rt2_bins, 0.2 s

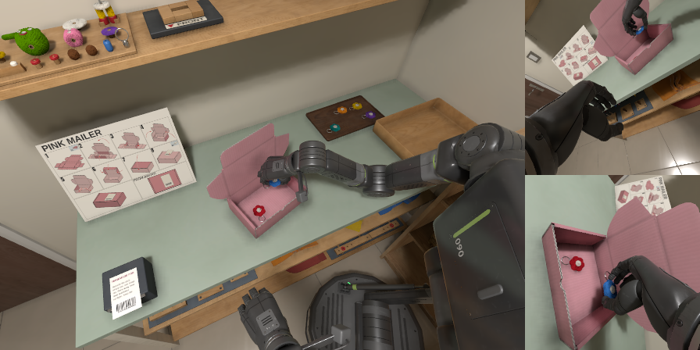R 471 -279 942, 1 -31 -95, 100 6 -1, 36, tips 16 22 124, 21 73 125, 4 73 125, -13 67 121, -27 69 109. L 421 114 983, 9 -11 -99, -64 76 -14, 40, tips 15 -20 124, 21 -74 125, 4 -75 126, -12 -75 121, -28 -76 110. Base. Camera 387 203 1640, 15 -58 -80, -98 -20 -4

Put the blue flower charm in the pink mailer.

0 141 138 107 128 128 112 200 128 128 128 128 128 128 128 128 128 128 128 128 128 128 128 128 128 128 128 128 128 149 128 128 128 128 128 128 128 128 128 128 128 128 128 128 128 128 128 128
